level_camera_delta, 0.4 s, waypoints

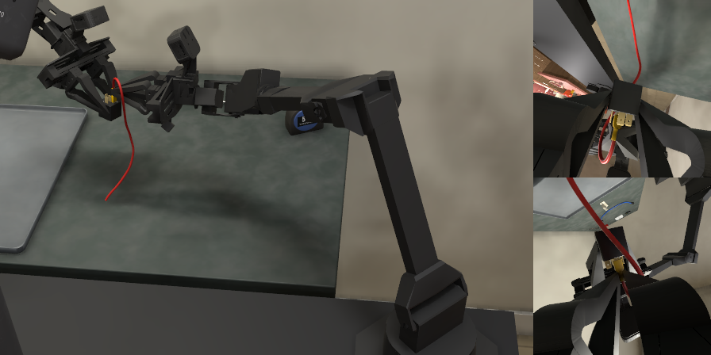R -268 811 1184, -97 4 23, -23 -16 -96, 5. L -286 843 1185, 60 62 -51, 53 17 83, 27. Camera 1054, -2 65 76, 100 3 0

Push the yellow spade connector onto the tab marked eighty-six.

R499502500501500500496 L499502500502500500496
